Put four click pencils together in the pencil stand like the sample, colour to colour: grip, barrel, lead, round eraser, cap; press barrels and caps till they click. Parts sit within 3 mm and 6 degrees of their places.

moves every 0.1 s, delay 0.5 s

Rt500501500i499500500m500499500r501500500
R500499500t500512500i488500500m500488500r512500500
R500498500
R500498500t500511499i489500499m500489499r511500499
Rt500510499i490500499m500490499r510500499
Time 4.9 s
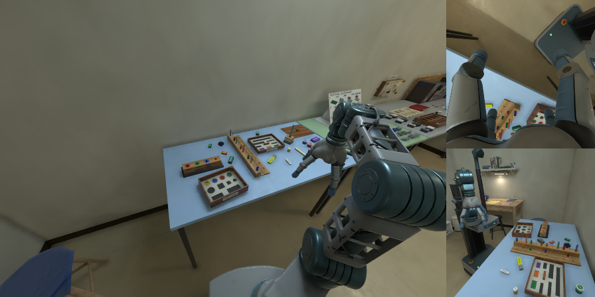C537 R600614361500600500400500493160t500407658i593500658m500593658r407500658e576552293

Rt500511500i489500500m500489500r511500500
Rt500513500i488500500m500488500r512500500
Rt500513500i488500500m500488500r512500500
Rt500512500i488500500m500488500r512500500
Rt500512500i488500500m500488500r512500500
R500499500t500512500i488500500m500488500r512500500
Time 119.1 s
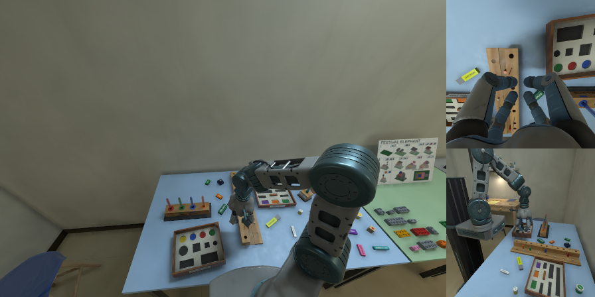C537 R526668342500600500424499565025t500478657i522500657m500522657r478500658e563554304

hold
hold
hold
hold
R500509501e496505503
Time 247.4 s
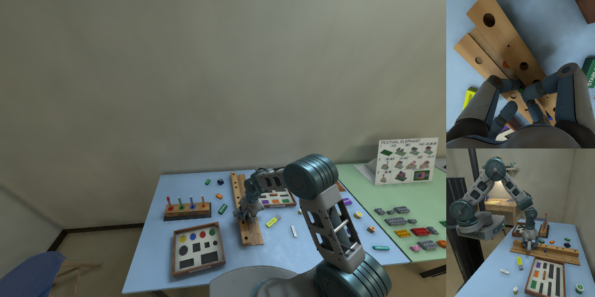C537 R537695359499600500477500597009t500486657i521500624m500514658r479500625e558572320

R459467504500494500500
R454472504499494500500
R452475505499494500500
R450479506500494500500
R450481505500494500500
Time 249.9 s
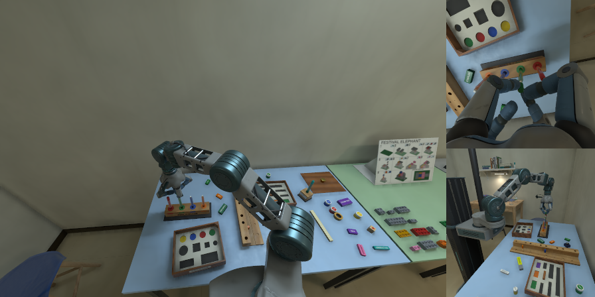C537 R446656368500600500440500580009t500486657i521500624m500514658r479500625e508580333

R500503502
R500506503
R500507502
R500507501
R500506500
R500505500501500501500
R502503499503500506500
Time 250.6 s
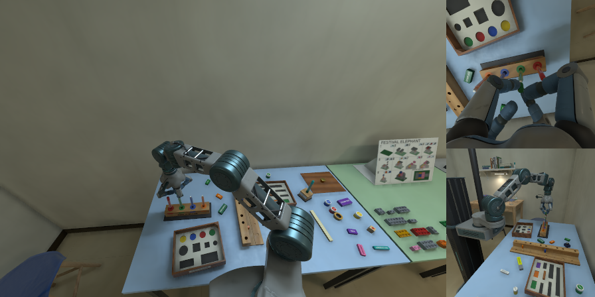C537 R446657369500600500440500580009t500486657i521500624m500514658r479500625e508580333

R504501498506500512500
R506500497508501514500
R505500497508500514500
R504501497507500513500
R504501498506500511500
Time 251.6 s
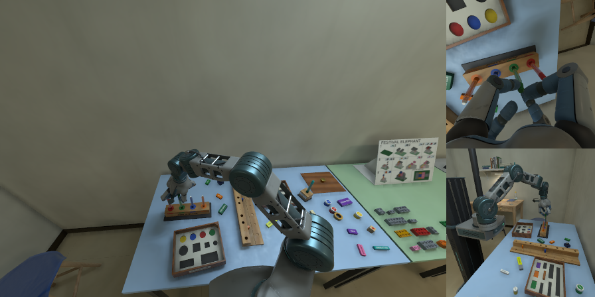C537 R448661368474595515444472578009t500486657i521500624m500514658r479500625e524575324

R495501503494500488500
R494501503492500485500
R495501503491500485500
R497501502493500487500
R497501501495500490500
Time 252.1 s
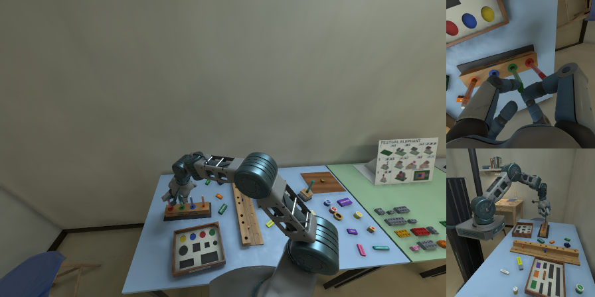C537 R448662368475596514444473578009t500486657i521500624m500514658r479500625e523575325

R498500500497500494500
hold
hold
hold
hold
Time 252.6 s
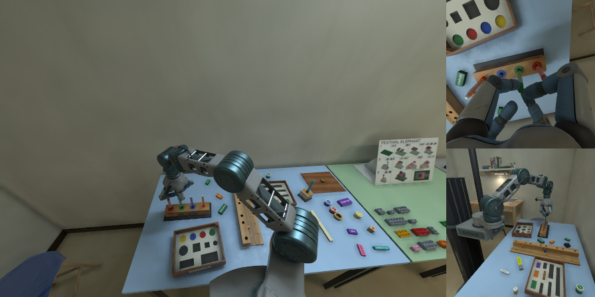C537 R446662369498600501440498580009t500486657i521500624m500514658r479500625e509581333

R500502500
R500504500
hold
hold
hold
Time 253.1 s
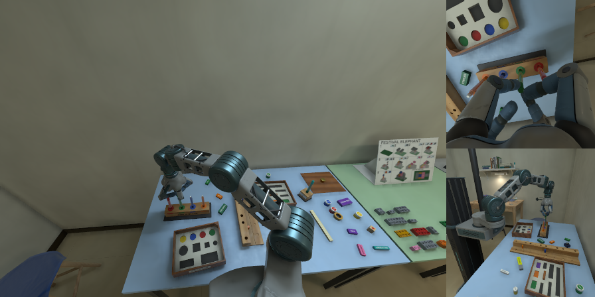C537 R446662369500600500440500580009t500486657i521500624m500514658r479500625e508581333

Rt500492500m500508500
Rt500488500
Rt500487499
Rt500497500m500504500
Rt500503501m500500499
Rt500506501
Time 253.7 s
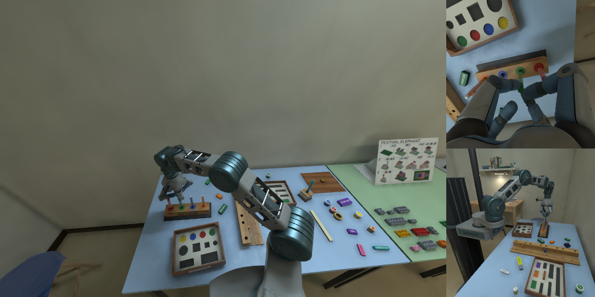C537 R446663369500600500440500580009t500486657i521500624m500514658r479500625e507582334

Rm500499500
hold
hold
R500489500
R502478500e505496498
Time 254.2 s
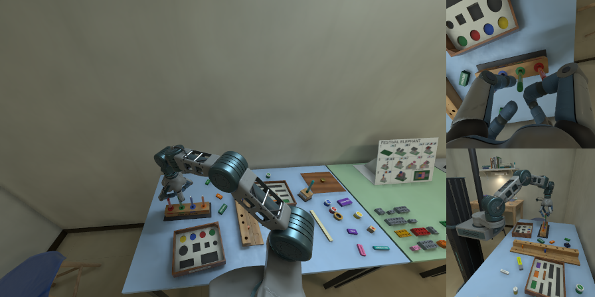C537 R446663369500600500440500580025t500477657i521500624m500521658r479500625e507582334

R514473502500503500500
R530476506500506500500
R542488509500508500500
R548501510500509500500
R550511509499509500500
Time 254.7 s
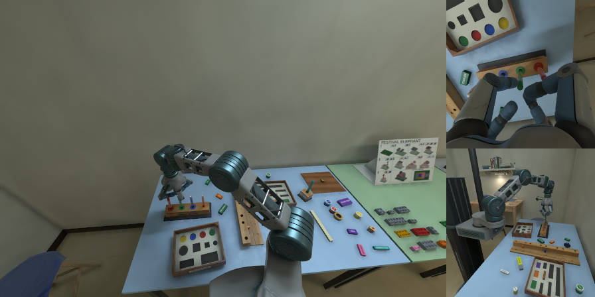C537 R447659369500600500440500580021t500480657i521500624m500520658r479500625e508581333

R550514509499509500500
R550515510500509500500
R550514510500509500500
R550514510500510499500
R549515510500510499500
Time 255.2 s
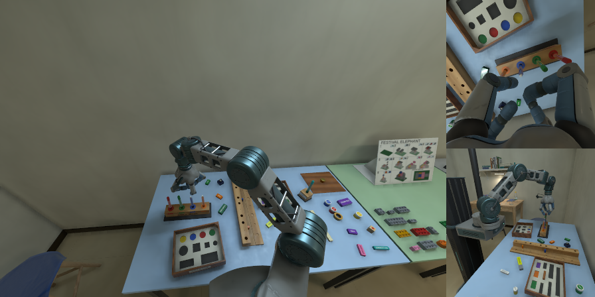C537 R468655373499600500452500588021t500480657i521500624m500520658r479500625e525574331

R549515509500509500500
R549515509499509500500
R549517510500509500500
R548519510500509500500
R547522509500509500500
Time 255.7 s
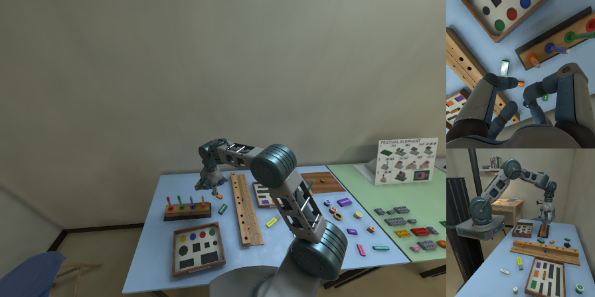C537 R494663378500600500468500595021t500480657i521500624m500520658r479500625e540571329

R544525509500509500500
R535529507500507499500e515517505
R526529505500505499500
R515525502
R507518502501501500500
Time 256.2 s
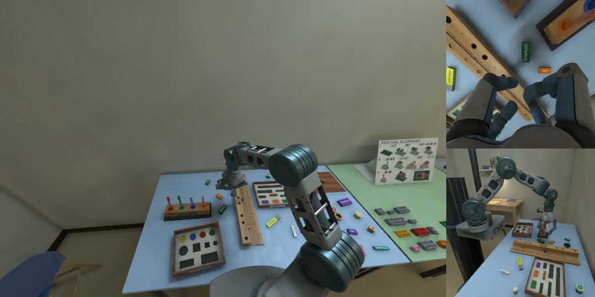C537 R520673383499600500484500599021t500480657i521500624m500520658r479500625e552571330

R502510501
hold
hold
hold
hold
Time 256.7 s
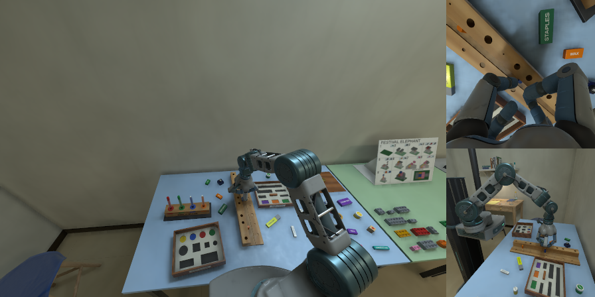C537 R532686385500600500492500600021t500480657i521500624m500520658r479500625e556578333

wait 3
R502509500
R503517500
R502519499
R500515499
R500509499
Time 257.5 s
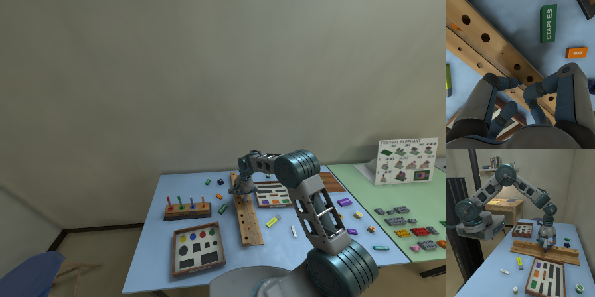C537 R532687385500600500492500600021t500480657i521500624m500520658r479500625e556578333

hold
hold
hold
R500500500t500506500m500493500
hold
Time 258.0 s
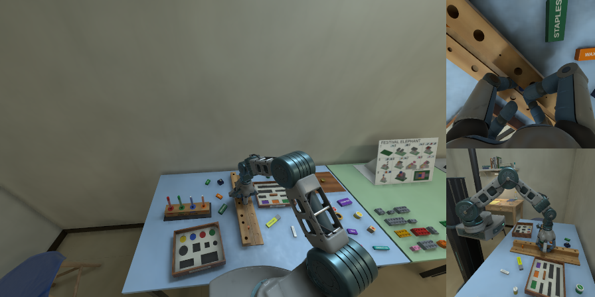C537 R533695385500600500492500600021t500480657i521500624m500520658r479500625e555582336

hold
Rt500502500
Rt500502500m500499499
Rm500498499
Rt500503500m500498498
Rt500503500m500497498
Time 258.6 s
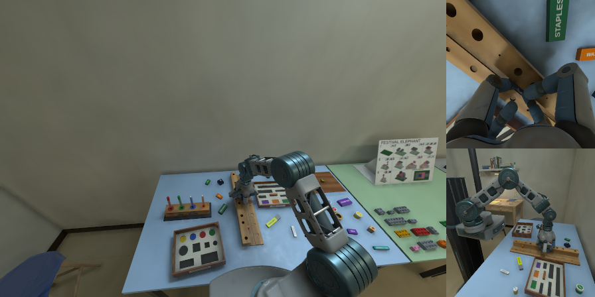C537 R533695385500600500492500600010t500485657i521500624m500515658r479500625e555582336

hold
Rt500502499m500496498
Rt500501498m500495498
hold
hold
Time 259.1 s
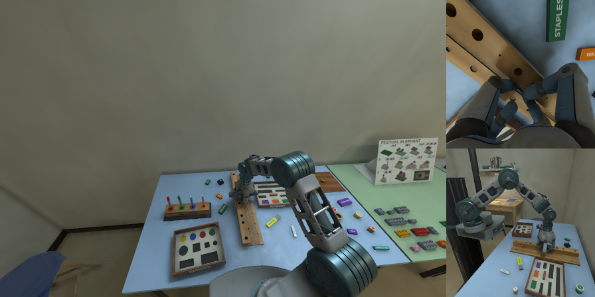C537 R533695385500600500492500600009t500487658i521500624m500514657r479500625e555582336

R501500500
hold
R502500500
R503500500
R503500500
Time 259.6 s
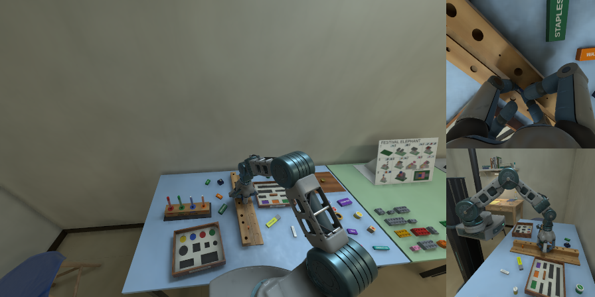C537 R533695385500600500492500600008t500486657i521500624m500513657r479500625e555582336

hold
hold
hold
Rt500492500m500508500
Rt500489499
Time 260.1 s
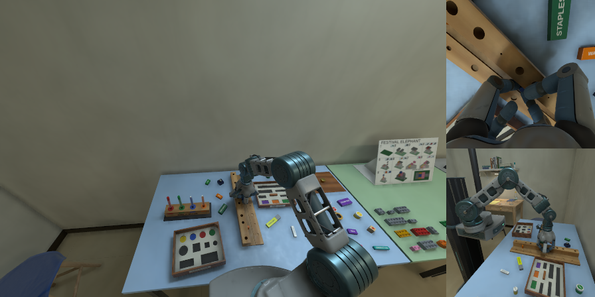C537 R534695385500600500492500600008t500486657i521500624m500513657r479500625e556582336

Rt500487499
Rt500498500m500503500
Rt500504501m500499500
Rt500507501m500498500
Rm500498500
Rt500503500
hold
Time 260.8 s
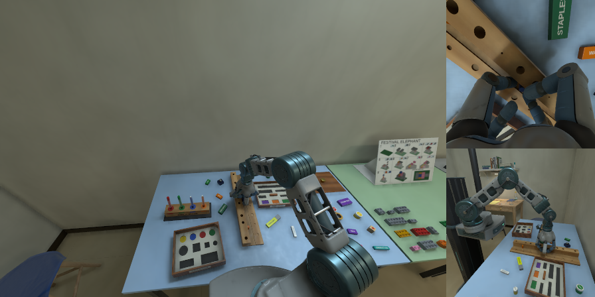C537 R534695385500600500492500600027t500475656i521500624m500520657r479500625e556582336

hold
hold
R499500500
R497500500
hold
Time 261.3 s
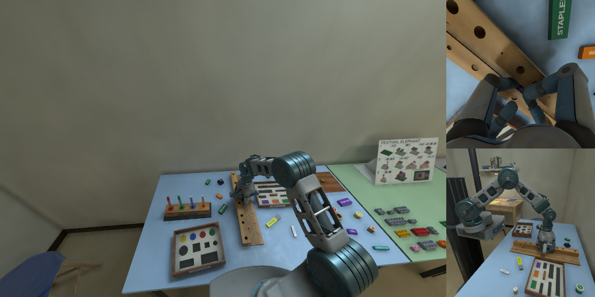C537 R534695385500600500492500600017t500482657i521500624m500519657r479500625e556582336

hold
hold
hold
R499500500
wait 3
Rt500504500m500495501
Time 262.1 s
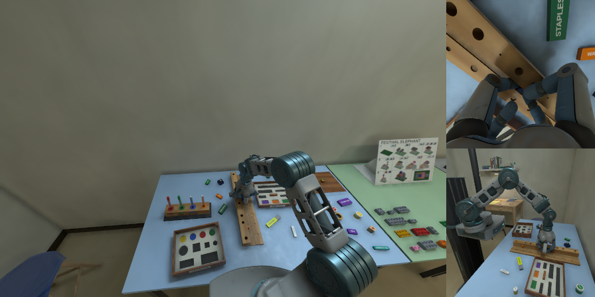C537 R533695385500600500492500600017t500482657i521500624m500519657r479500625e555582336

hold
Rm500496500
hold
Rt500502500m500497499
Rt500503500m500495498
Rt500504499m500494498
Rt500504498m500493498
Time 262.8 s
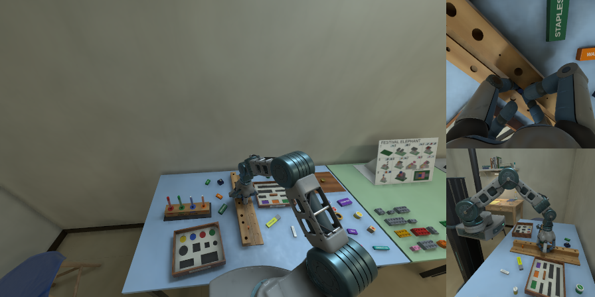C537 R533695385500600500492500600011t500485658i521500624m500515658r479500625e555582336

Rt500504497m500493497
Rt500504497m500492497
hold
hold
R500489500
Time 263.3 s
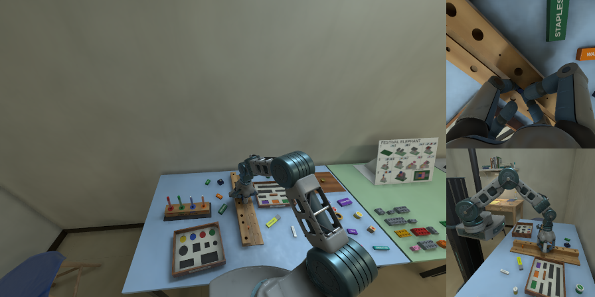C537 R533695385500600500492500600009t500486658i521500624m500514658r479500625e555582336

R500477500
R496464499500501500500
R491457498499503500500e504482484
R478458495499505500500e497485485
R467464492500507500500
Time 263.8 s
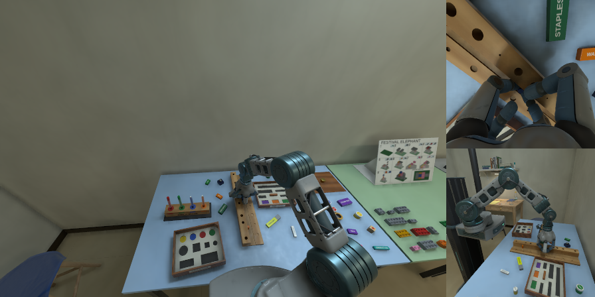C537 R533694385500600500492500600009t500486657i521500624m500514658r479500625e556581335

R458471491500509500500
R455477490499510500500
R453481490499511500500
R452483489500511500500
R451484489500511500500
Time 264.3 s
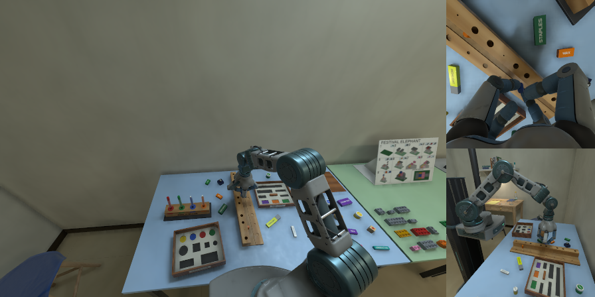C537 R526675384500600500497500600009t500486657i521500624m500514658r479500625e555572328

R451485489500511500500e476505500
R451486489500511500500
R452486489500511500500
R451486489500511500500
R452487489500511500500
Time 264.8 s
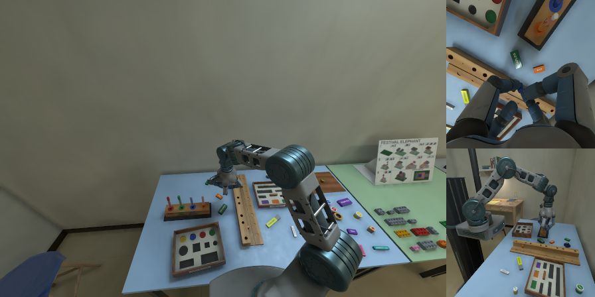C537 R502664378500600500517500599009t500486657i521500624m500514658r479500625e544570327

R456490490500510501500
R463495492500508501500
R475503494500506500500
R485509497
R494507499
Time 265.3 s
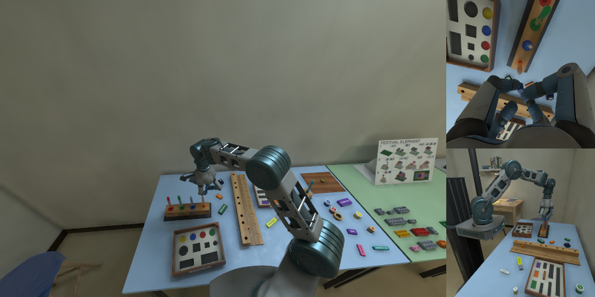C537 R476656372500600500536500593009t500486657i521500624m500514658r479500625e529573329

R499502500500501501500
hold
hold
hold
hold
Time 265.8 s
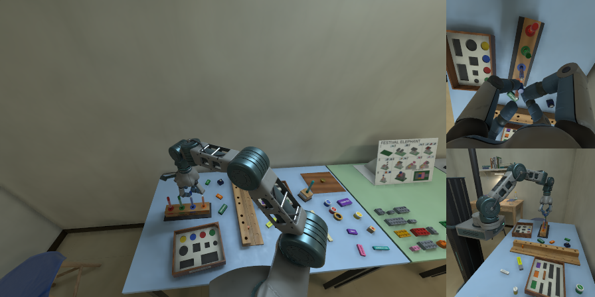C537 R462656369501600500547500588009t500486657i521500624m500514658r479500625e520575330

hold
R500503502
R500507502
R500508502
R500507500
R500506500
R500505500501500501500
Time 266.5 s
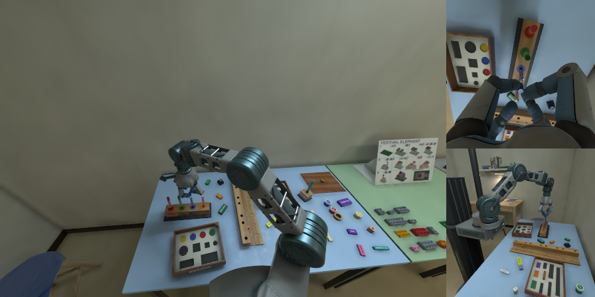C537 R462657369500600500547500588009t500486657i521500624m500514658r479500625e520575331

R502503499504500505500
R504501498507500511500
R505500497509500514500
R505500497509500514500e527493480
R504501497508500512500
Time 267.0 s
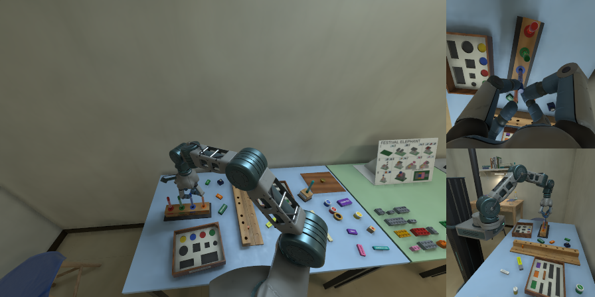C537 R462660370500600500547500588009t500486657i521500624m500514658r479500625e520576331

R503501497507500511500
R502502498
R501502500
R500503501
hold
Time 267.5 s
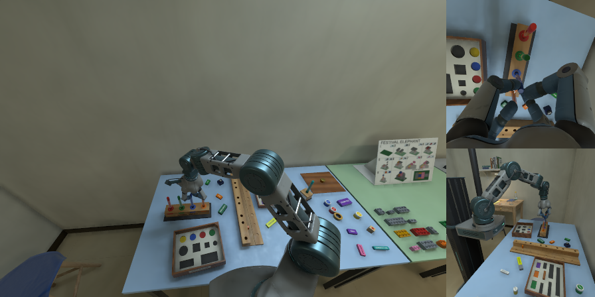C537 R463661369480597513548498588009t500486657i521500624m500514658r479500625e533572321

R498501501496500495500
R496500502493500489500
R494501503491500486500
R495501503491500485500
R497500503492500487500
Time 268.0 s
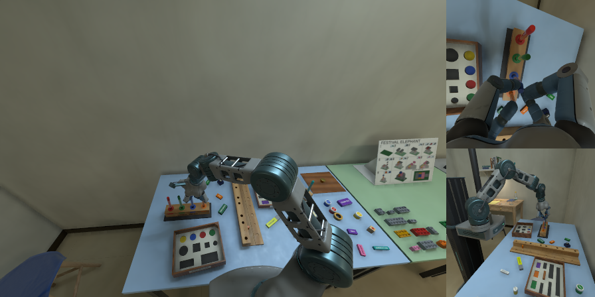C537 R463662369473595518548497588009t500486657i521500624m500514658r479500625e535571319

R497501502493500490500
hold
R499500500499500498500
hold
hold
